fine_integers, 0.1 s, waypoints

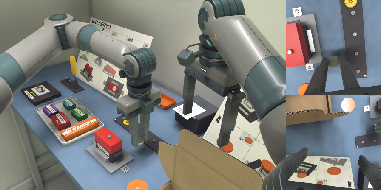R 596 73 199, 0 0 -100, 0 100 0, 128. L 499 240 55, -1 0 -100, 96 27 -1, 28. Base. Camera 242 -302 583, 38 76 -52, 90 -45 0
59563,7261,19948,-2,-31398,37,12800,49871,24040,5524,-18897,-24986,45,2805,0,0,0

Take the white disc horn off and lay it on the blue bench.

59577,7268,19927,-3,-31405,17,12800,50254,23915,1546,-18908,-25146,32,42,-21,-14,-3
